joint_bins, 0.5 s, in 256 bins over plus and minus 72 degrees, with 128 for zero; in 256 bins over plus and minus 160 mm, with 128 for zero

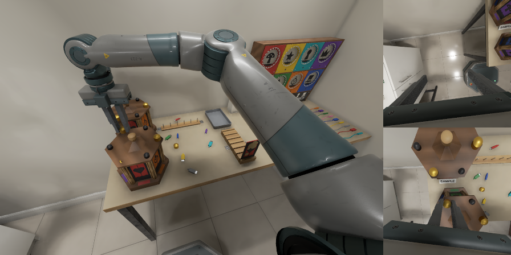R joints 106 0 -92 81 -74 91 -88, 570 126 180, 0 0 -100, -19 -98 1, 24. L joints -7 118 19 101 119 -94 18, 458 536 295, 0 0 -100, 0 -100 0, 128. Torso joints 595. Base. Head -16 42. Camera 135 -20 527, 71 -21 -67, -27 -96 0

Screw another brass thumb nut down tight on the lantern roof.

129 128 126 129 130 125 148 0 128 128 128 128 128 128 128 255 128 128 128 128 128 128
